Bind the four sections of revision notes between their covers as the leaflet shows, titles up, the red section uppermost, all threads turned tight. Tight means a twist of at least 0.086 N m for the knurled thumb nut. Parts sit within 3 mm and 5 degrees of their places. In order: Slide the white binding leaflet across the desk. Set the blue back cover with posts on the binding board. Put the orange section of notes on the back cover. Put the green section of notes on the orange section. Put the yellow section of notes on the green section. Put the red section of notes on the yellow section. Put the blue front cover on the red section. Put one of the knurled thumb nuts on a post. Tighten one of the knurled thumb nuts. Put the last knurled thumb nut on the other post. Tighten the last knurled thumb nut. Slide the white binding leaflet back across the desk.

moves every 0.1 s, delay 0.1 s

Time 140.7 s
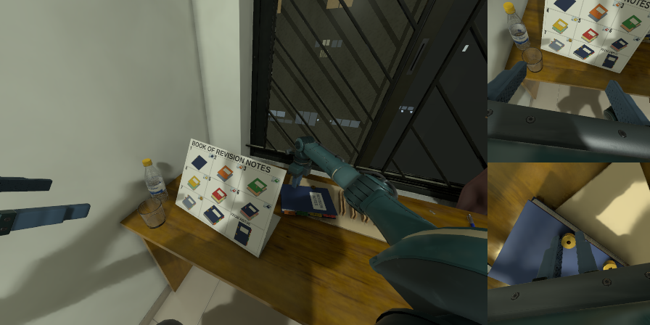C534 R559629394501600500569500572028e575571321 L424549297531563572590506457110e370564215

R500500500500452500500
R500499500500446500500
R500499500500445500500
R500500500500445500500e504494501
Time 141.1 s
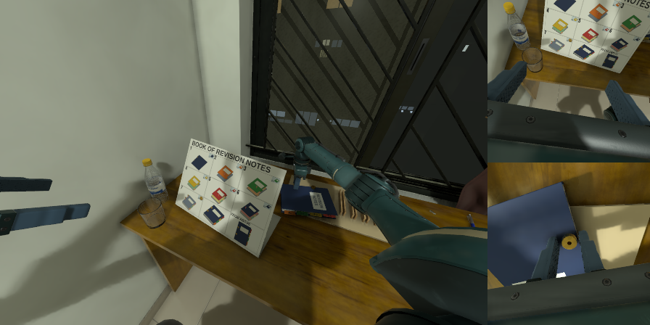C534 R559629394501600500501500600029e576570321 L424549297531563572590506457110e370564215

R500500500500445500500
R500500500500444500500
R499500500500444500500
R500500501500445499500
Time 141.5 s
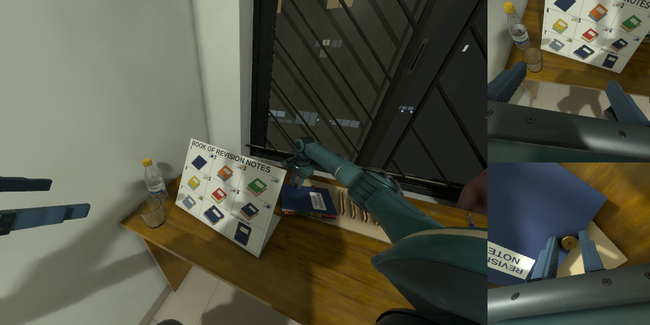C534 R559629394500600500428500569029e577569321 L424549297531563572590506457110e370564215

R500499501500444499500
R500500500499445500500
R501500499499445500500
R500500500500444500500
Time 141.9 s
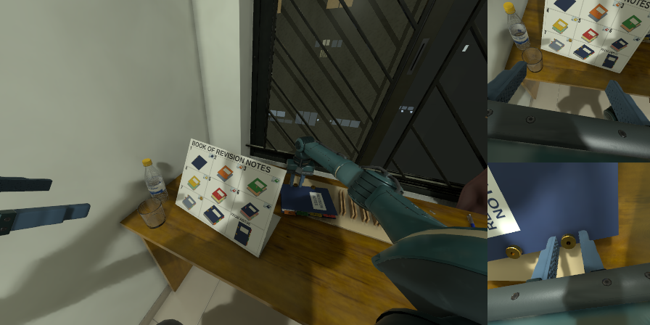C534 R559629394500600500400500505029e577568321 L424549297531563572590506457110e370564215

R500500500500445500500e502495501
R500500500500445499500
R501500500500444499500
R500500500500444500500
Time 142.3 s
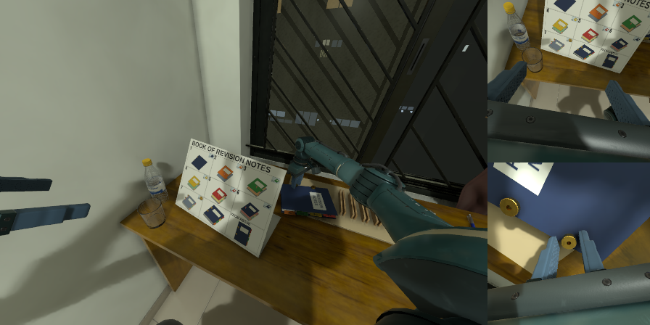C534 R559629394501600500435500424029e578566321 L424549297531563572590506457110e370564215

R500500500500445500500
R500500500500445500500
R500500500500445500500
R500500500500444499500
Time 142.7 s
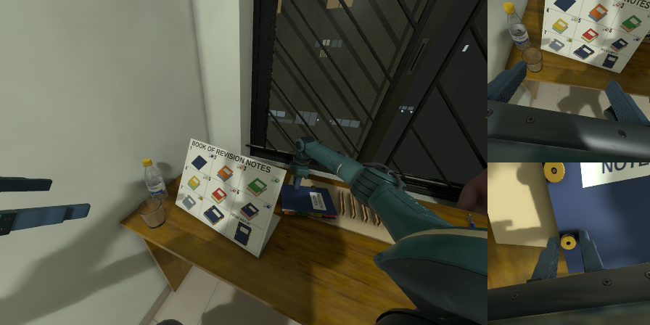C534 R559629394500600500511500401029e578566321 L424549297531563572590506457110e370564215

R500500500500444499500e501495501
R499500500500444500500
R500500501500445500500
R501500500500445500500
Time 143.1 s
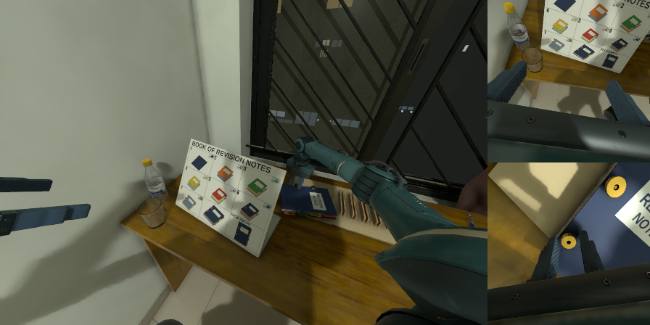C534 R559629394500600500580500440029e578565322 L424550297531563572590506457110e370564215

R500500500500447500471
R500500500500459500500
R500500500500473500500
R500500500500487500500
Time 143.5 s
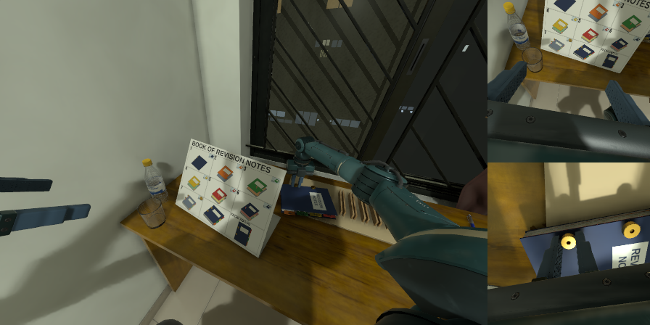C534 R559629394500600500600500497019e578565322 L424550297531563572590506457110e370564215

hold
hold
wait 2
R500500500500508500500
R500500500500519500500
